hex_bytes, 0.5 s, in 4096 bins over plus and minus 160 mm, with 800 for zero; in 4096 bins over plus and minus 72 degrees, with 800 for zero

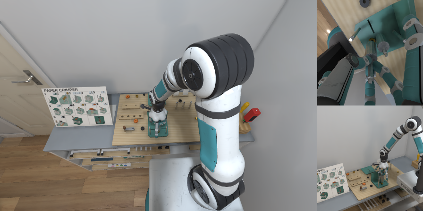R -2 740 409, 0 100 -3, 98 0 21, 4, tips 0 -9 146, 90 -29 145, 7 9 146, -6 8 147, -89 -29 145. Base. Camera 905, 0 81 59, 100 0 0

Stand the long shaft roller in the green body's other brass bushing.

80C801843800800800F67800800800800800800800800800800800800800800800800800800
